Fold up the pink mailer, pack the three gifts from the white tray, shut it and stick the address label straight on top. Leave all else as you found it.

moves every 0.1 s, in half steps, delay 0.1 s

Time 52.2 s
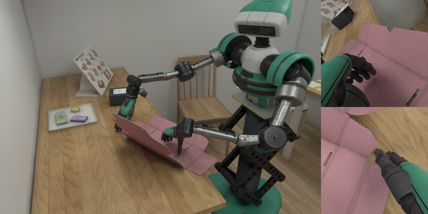C529 R462683539530593522425538445029t555604574i527643597m504654602r482645597l460623585e531634593 L513688493493599513544515411076t515499624i521408625m504408625r487407622l472407608e606654455

R511526512
R522512529
R534506544 Lt498500501
R536504551500498500500
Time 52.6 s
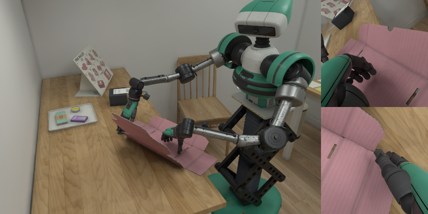C529 R465686542530593522425537445030t555604574i527643597m504655600r482645597l460623585e532638597 L513689492493599513544515411075t515498624i521408625m504408625r487407622l472407608e606654455

R536502551m500498502
R535502548501496496500m500497503
R535502545m500497503
R535502545
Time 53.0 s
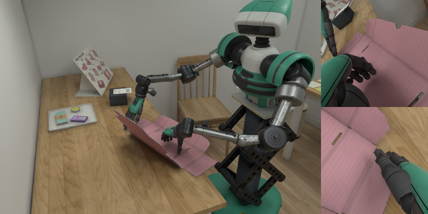C529 R472687552529593523426537443030t555604574i527643597m504654600r482645597l460623585e536645611 L513688493493599513544515411076t515499624i521408625m504408625r487407622l472407608e606654455

R537502546501498498500e519508561
R540504546501496498500m501497504
R542502543
R543502539501498496500
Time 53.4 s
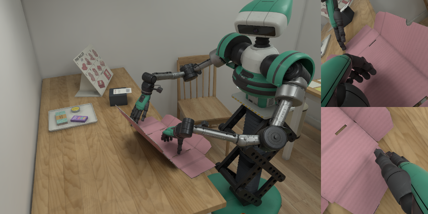C529 R479687562528593523427536442030t555604574i527643597m504655600r482645597l460623585e540647623 L513688493493599513544515411076t515499624i521408625m504408625r487407622l472407608e606654455

R543502539501496496500m500496505
R544504537 Lt500499500
R547504537
R547504534503498497500
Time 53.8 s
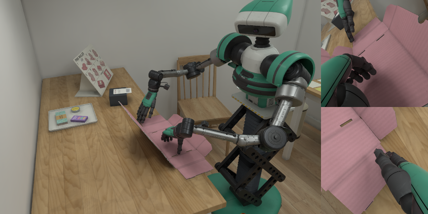C529 R488687569528593523428536441030t555604574i527643597m504654601r482645597l460623585e546648634 L513688492493599513544515411076t514499624i521408625m504408625r487407622l472407608e606654455

R533502525
R515502513501498496500
hold
hold
